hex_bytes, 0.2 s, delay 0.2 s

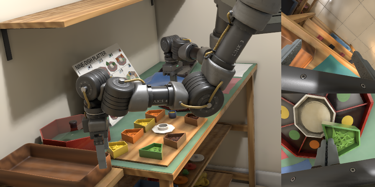R 92 625 1927, -1 100 -1, -53 -1 -85, 2. L -159 539 1118, 0 100 0, 2 0 -100, 110. Base. Camera 695, -3 31 95, 99 10 0

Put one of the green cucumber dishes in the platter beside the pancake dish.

8586418007F2804672FF6800800800800800800000800800800
